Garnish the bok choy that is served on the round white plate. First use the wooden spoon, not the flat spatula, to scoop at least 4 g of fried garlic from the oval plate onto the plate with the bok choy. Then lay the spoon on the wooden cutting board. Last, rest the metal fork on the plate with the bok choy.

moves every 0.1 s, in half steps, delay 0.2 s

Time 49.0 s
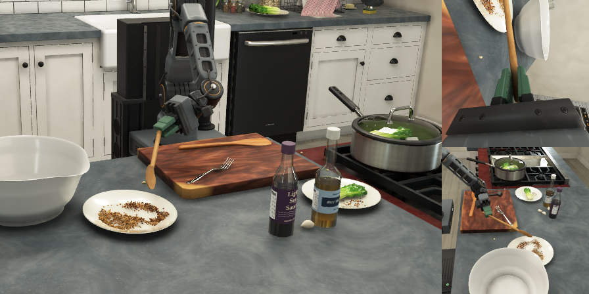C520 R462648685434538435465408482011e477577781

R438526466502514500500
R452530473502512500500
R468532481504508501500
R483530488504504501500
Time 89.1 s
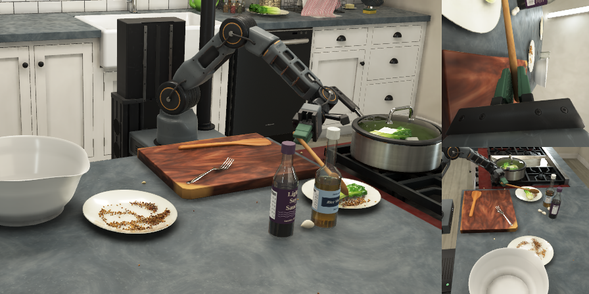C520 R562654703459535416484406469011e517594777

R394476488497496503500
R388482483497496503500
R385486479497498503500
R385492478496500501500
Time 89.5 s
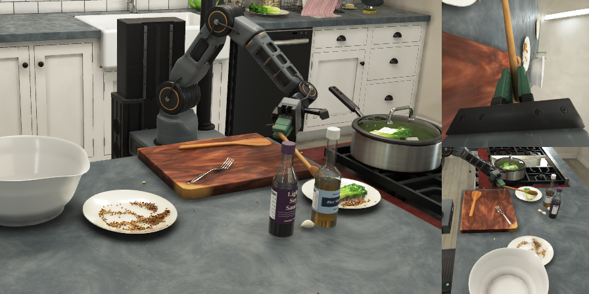C520 R544650702461533414487406470011e505585780

R386494473
R387498471498502499500
R389500468498502499500
R390502466498504499500
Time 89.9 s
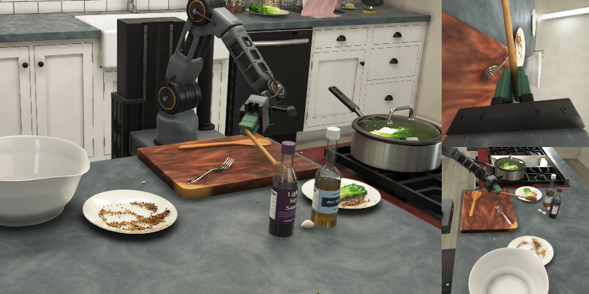C520 R520648697462530413489405472011e491579783

R390502464499504496500
R389504462499506496500
R389502460499506496500
R390504458499506496500
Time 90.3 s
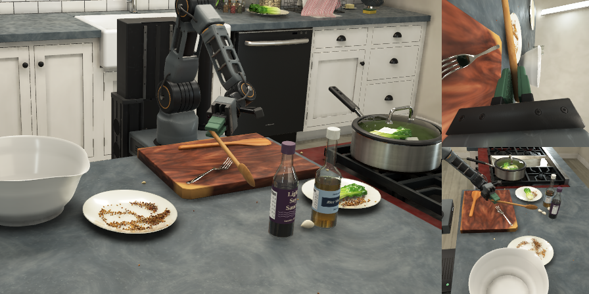C520 R497648690461530413487405473011e482577785

R392502455499506496500
R393502453501508496500
R393502451501508496500
R395504450501506496500
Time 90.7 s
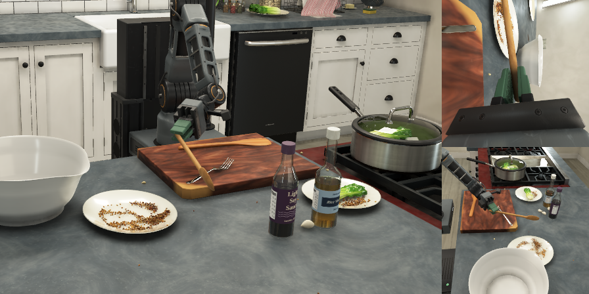C520 R474649681458531415483405474011e477577783

R395504450500506498500
R394506448500506498500
R396508446501506498500
R402512448501506498500
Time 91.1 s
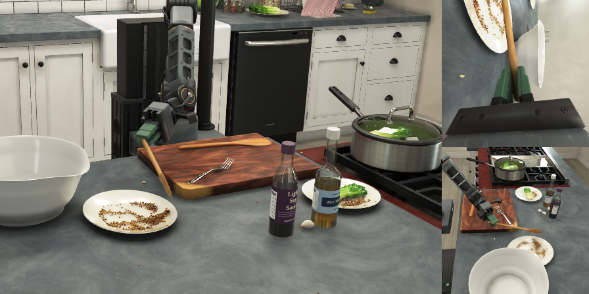C520 R452649671455533417480406474011e472578777

R412516452502506500500
R430524460502506500500
R447530468502506500500
R468534479502504500500
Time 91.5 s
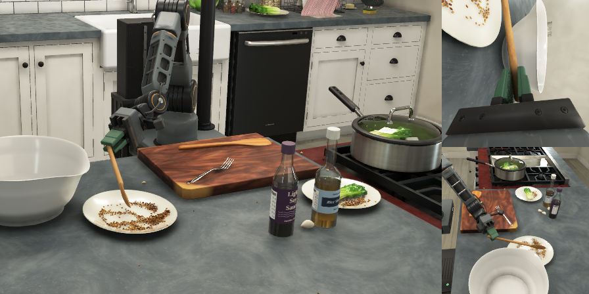C520 R432652661452535419477406473011e466582766

R482534486504502499500
R494520493
R498508499
R500502500
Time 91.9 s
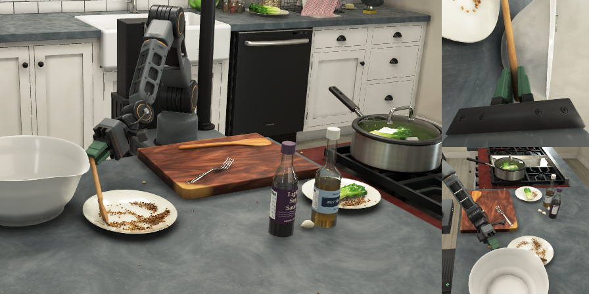C520 R424658656450537422476407472011e463587759

hold
R504502501
R521506509
R539510517502502501500
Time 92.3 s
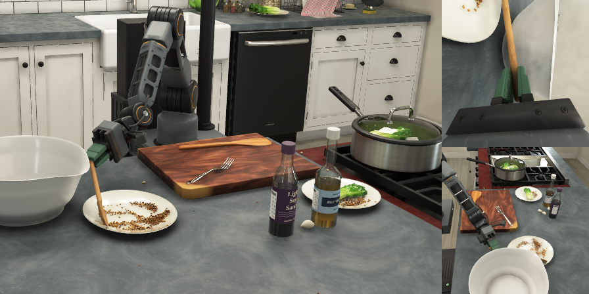C520 R424660656450537422476407471011e462587758

R551508522
R553504522
R551500522
R551500522
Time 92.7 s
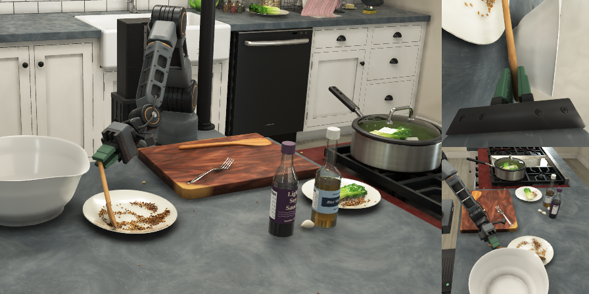C520 R430661659449538423476407471011e465586760

R553500524
R553496522
R560474518499512502500
R567454514499526504500
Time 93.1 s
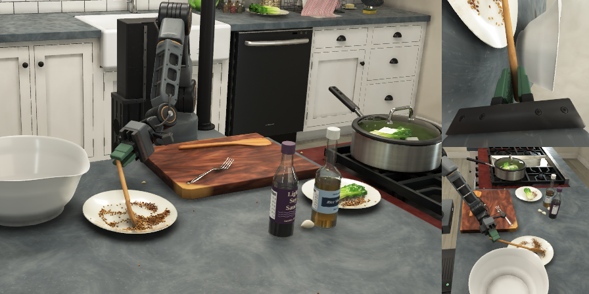C520 R440661663449538423476407471011e470584763

R583456510501534506500
R593470507501536506500
R601484501503538505500
R604488496503538505500
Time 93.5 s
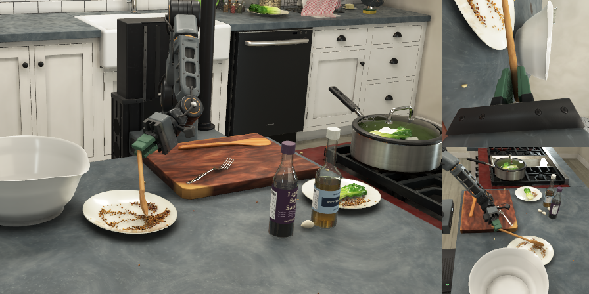C520 R455654667437536431474407475011e477583766

R605492492503538505500
R606496488501538506500
R607498481501538506500
R603500476503538505500
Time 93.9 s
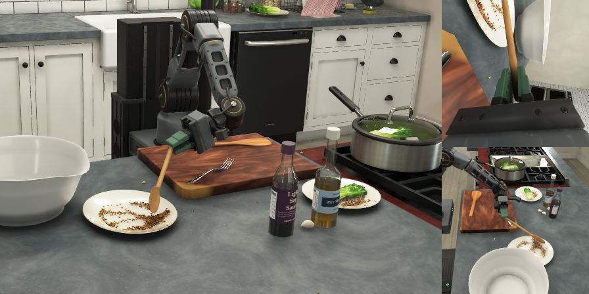C520 R477652667420536452471407480011e489590757

R590510473503536503500
R572520476503530503500
R528522495501518504500
R485518520
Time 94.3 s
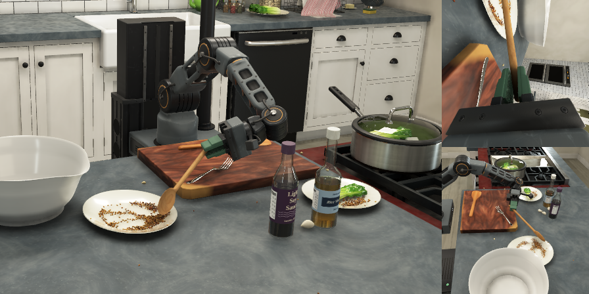C520 R498652663409535477468406485011e504608744

R457512536
R456512538
R458510537500502498500
R458502537
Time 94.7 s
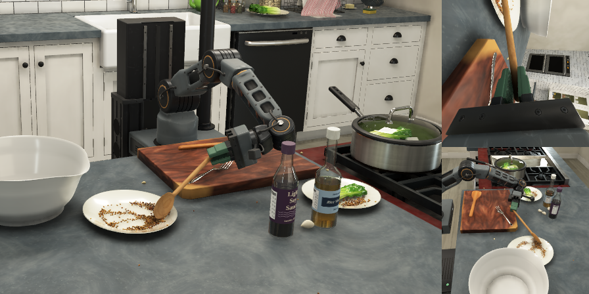C520 R498656666407533484469406487011e505612742

R453480533498494499500
R449464527495486497500
R435466527494480493500
R419482529494478493500
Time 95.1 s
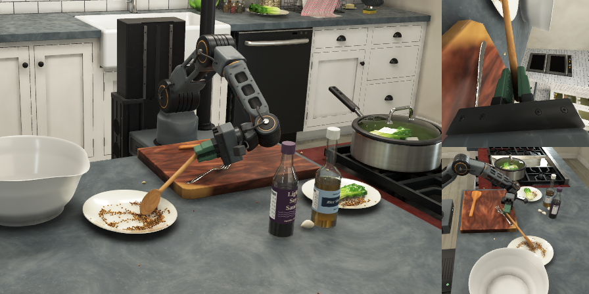C520 R489657673407534483468406487011e500602748

R408496529494478493500
R408504527494478493500
R409512525494478493500
R413520522494478493500
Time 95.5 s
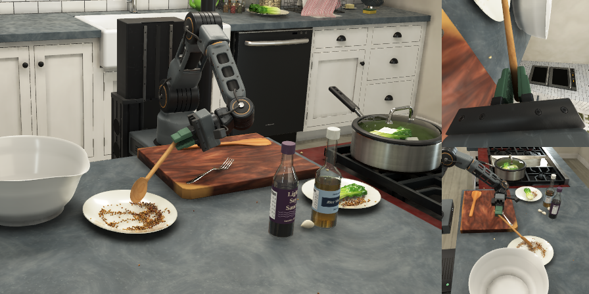C520 R473652679413537467466407486011e489588760

R428536518496482493500
R448550513499486494500
R473540507499492496500
R490518502
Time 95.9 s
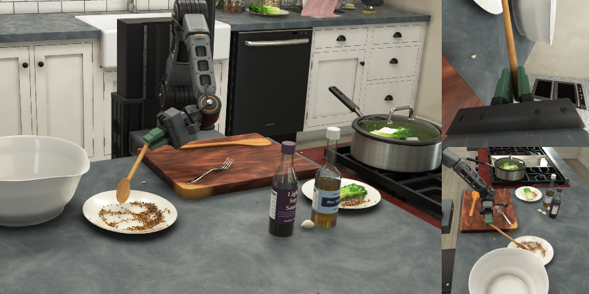C520 R455657683421539453464408485011e480582768

hold
hold
hold
R522500498
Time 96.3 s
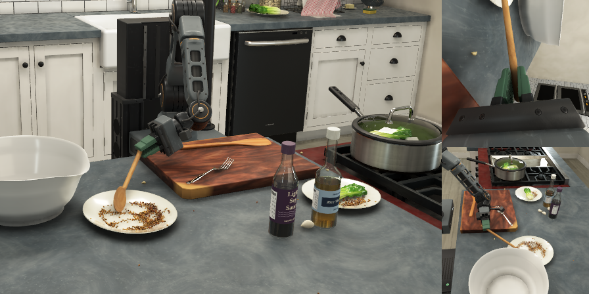C520 R452662684423540450463409484011e478582767

R545500499
R557500496
R556500494
R554500493
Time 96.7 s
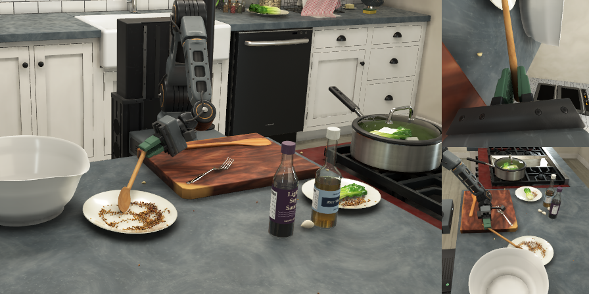C520 R456662684423540450463409484011e480583767

R552502493500500498500
R533504494499504486500
R514506497497506470500
R502508500495508462500
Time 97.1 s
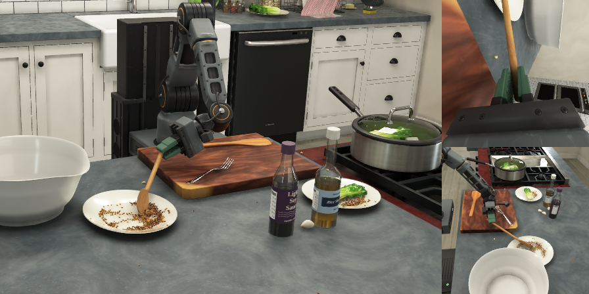C520 R466662683423540450463409484011e485584765

R500508500494508460500
R502508500496508462500
R502508500496508462500
R504510501496510462500
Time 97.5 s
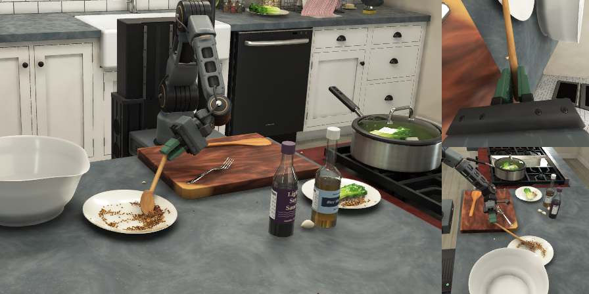C520 R469663682432556452441420490011e482583768

R504510499496510462500
R504510499496508462500
R506508499496508460500
R506508500496508462500
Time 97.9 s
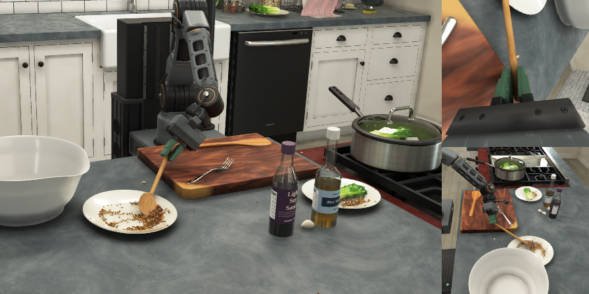C520 R470665682446571454421439498011e479581771

R506504500496508462500
R506504500496508462500
R508502498496510462500
R508500498495510462500
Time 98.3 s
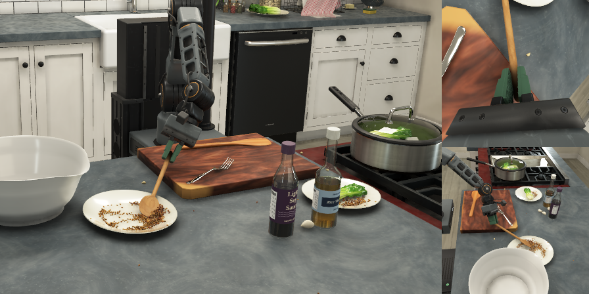C520 R471666682465581454407463504011e476579774

R508500498495508464500
R504500499496504476500
hold
R502498500
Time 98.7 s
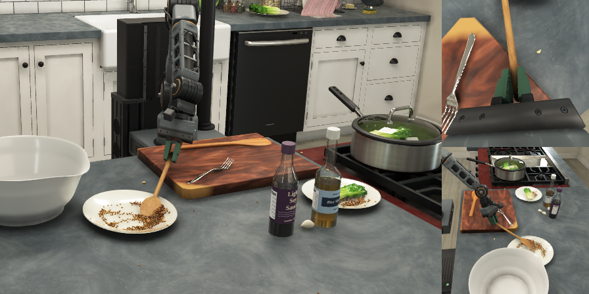C520 R473667682485586452401489511011e474578776

hold
hold
hold
R516492500497510488500
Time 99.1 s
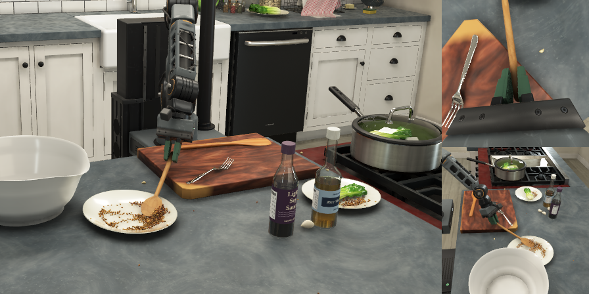C520 R473666682488587452401493512011e473578777

R533484500494520475500
R546476501490524469500
R552474503490524469500
R567468512489522472500
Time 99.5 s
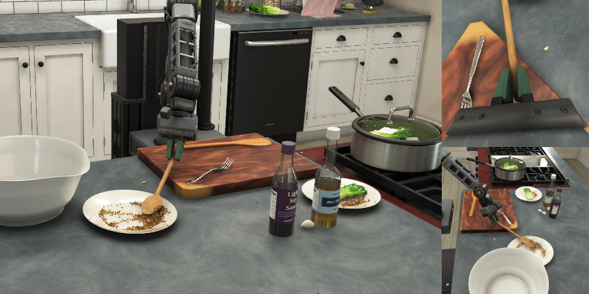C520 R477665681492587450402502519011e474578778

R582464523487518474500
R593464534487510481500
R600468543489502488500
R603476548493494496500
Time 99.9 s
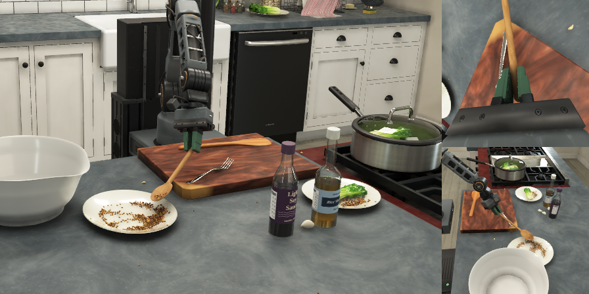C520 R490659684501583444409523533011e475576784

R603482548496488501500
R602490544499482502500
R599494539499478504500
R593500534500474506500
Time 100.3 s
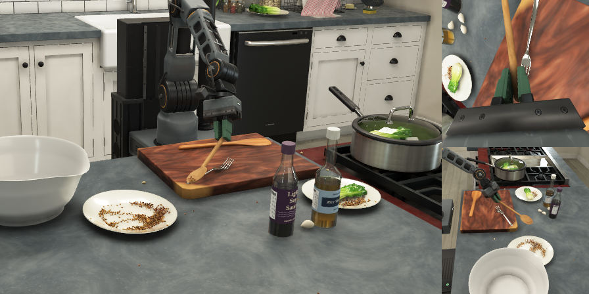C520 R511653693506579439409530529011e476575791

R589502533500472506500
R582504531500468506500
R576506530500466506500
R568508526501464510500
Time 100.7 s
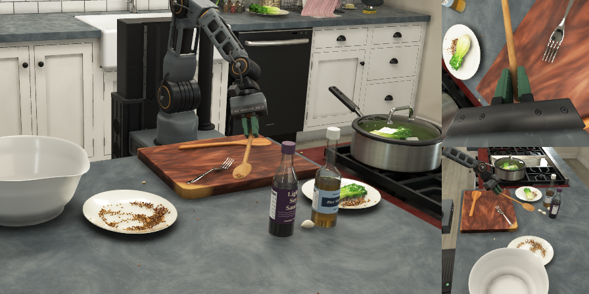C520 R530652701513579441404526514011e478576791

R563506521501462512500
R555504513501462514500
R547504505500464516500
R542504496499466519500
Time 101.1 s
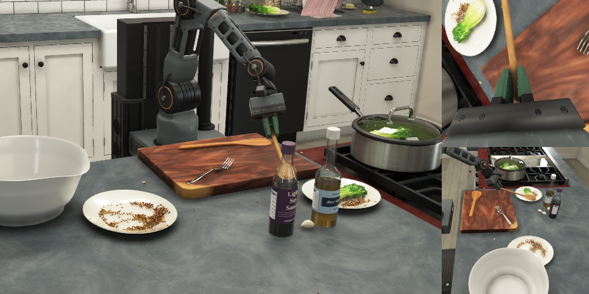C520 R545654707522581446403519489011e482576789

R538504486497468521500
R534504479496470524500
R530504474494470524500
R528502470493472522500
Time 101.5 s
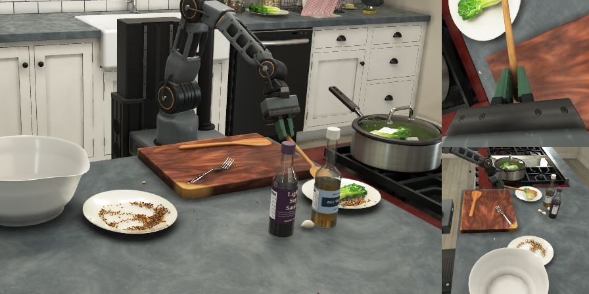C520 R554654706524584451407506465011e488578784

R524502471491474523500
R515500480486480528500
R506500492481488532500
R502498500479492532500
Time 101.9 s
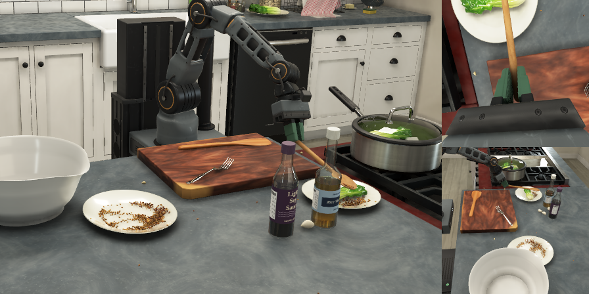C520 R560655701519586452416489447011e494581778

R500498500480492534500
R500498500480492534500
R500498500480490534500
R502498500480490534500
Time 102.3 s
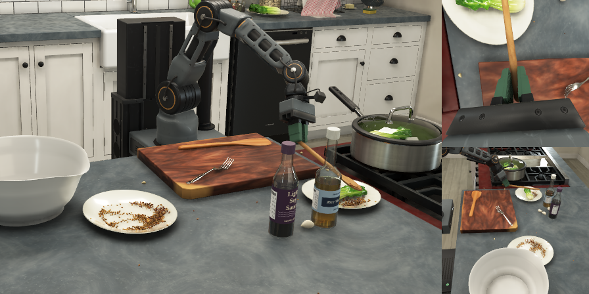C520 R561655700503581442426463444011e499583778

R501498498480492534500
R502498500479492532500
R500498500481490532500
R500498500482490534500
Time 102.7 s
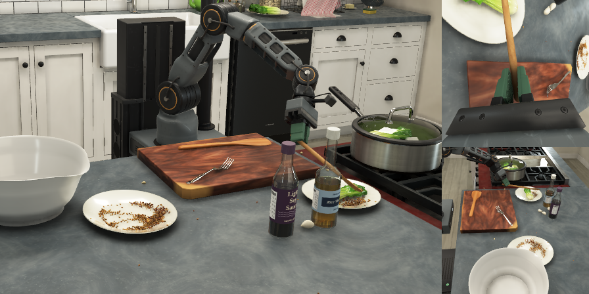C520 R561655699488571430442438447011e504585778

R502498500480490534500
R502498500480490534500
R502498500480490534500
R502498500480490534500
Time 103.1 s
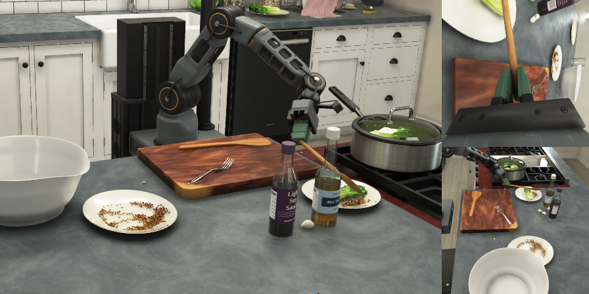C520 R562654699478556420463420454011e508588778

R502498501481492530500
R502498501488494519500
R500500500496498507500
hold
